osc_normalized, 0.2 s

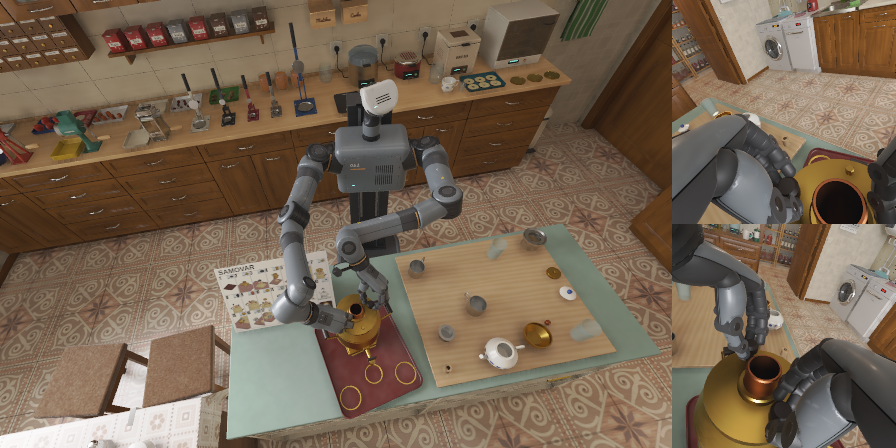R 684 -130 281, -31 14 -94, 38 92 1, 19, tips 17 29 124, 25 64 124, 6 65 124, -13 40 66. L 640 -31 281, 32 -13 -94, -38 -92 0, 19, tips 16 -28 124, 25 -64 125, 6 -64 124, -13 -40 67. Base. Camera 1034 -65 1238, -60 -7 -80, -1 100 -8

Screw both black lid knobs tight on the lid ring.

[0.002, -0.006, -0.004, -0.001, 0.000, -0.287, 0.96, 0.008, 0.080, -0.029, -0.007, -0.039, -0.013, 0.000, -0.042, -0.016, 0.001, 0.000, -0.010, 0.001, 0.001, -0.004, -0.001, -0.001, -0.282, 0.93, 0.000, -0.002, 0.001, 0.000, 0.000, 0.000, 0.000, 0.000, 0.000, 0.000, 0.002, -0.010, 0.000, 0.000, 0.000]
